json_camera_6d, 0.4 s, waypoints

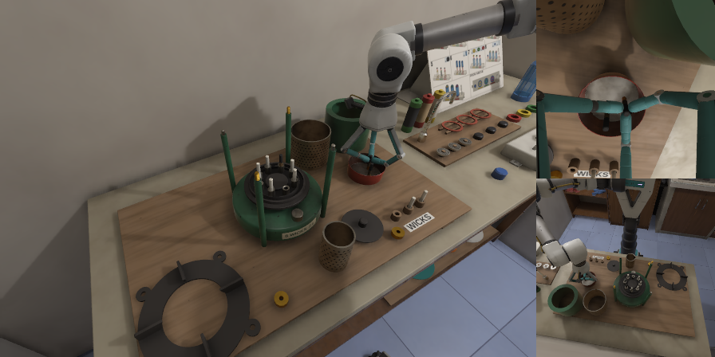R 281 -35 730, 15 68 72, 97 -25 4, 7, tips 0 -10 167, 9 6 168, -8 5 167. Camera 1322, -5 -72 -69
{"arm": {"position": [0.281, -0.035, 0.730], "rotation": [-0.206, -0.690, 0.694, 0.968, -0.248, 0.040], "gripper": 0.007, "thumb": [0.000, -0.010, 0.167], "index": [0.009, 0.006, 0.168], "middle": [-0.008, 0.005, 0.167]}}

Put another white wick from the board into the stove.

{"arm": {"position": [0.280, -0.049, 0.717], "rotation": [-0.226, -0.685, 0.693, 0.964, -0.262, 0.055], "gripper": 0.017, "thumb": [0.000, -0.015, 0.167], "index": [0.013, 0.008, 0.168], "middle": [-0.013, 0.008, 0.167]}}
